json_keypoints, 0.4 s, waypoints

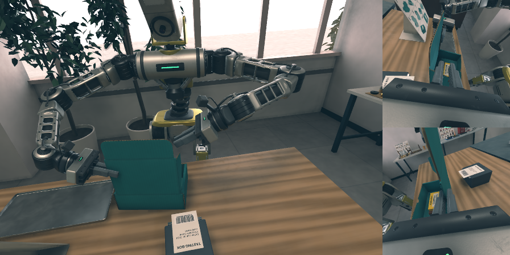R 475 -160 179, -1 94 -33, 100 1 -2, 6. L 443 48 266, -2 -87 -49, -100 1 3, 14. Base. Camera 943 115 584, -88 -5 -48, -2 100 -6
{"right": {"points": [477.0, -273.3, 218.7, 462.5, -160.2, 179.1, 488.5, -160.0, 178.5]}, "left": {"points": [445.9, 152.1, 325.3, 426.0, 47.8, 266.9, 459.9, 47.4, 265.8]}, "base": [0.0, 0.0, 0.000]}

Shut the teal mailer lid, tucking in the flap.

{"right": {"points": [476.9, -272.5, 216.8, 465.3, -159.6, 176.2, 486.4, -159.6, 175.7]}, "left": {"points": [475.3, 55.4, 422.6, 453.0, -26.6, 336.2, 486.8, -26.8, 334.3]}, "base": [0.0, 0.1, 0.000]}
